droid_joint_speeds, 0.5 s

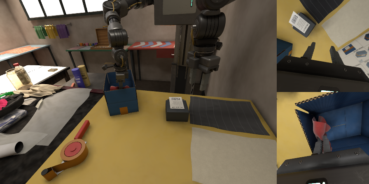R joints 80 6 -113 61 -66 -4 14, 602 -133 969, 8 -9 -99, -72 -70 0, 5. L joints 97 31 -116 91 -68 6 -65, 559 271 1092, 0 1 -100, 57 82 1, 50. Torso joints 947. Base. Camera 1050 364 1366, -65 -53 -54, -59 80 -8

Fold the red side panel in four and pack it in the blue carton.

[-0.07, 0.04, -0.02, 0.03, 0.06, -0.06, -0.01, 1.00, 0.00, 0.00, 0.00, 0.00, 0.00, 0.00, 0.00, 0.55, 0.000, 0.000, 0.000, 0.000]
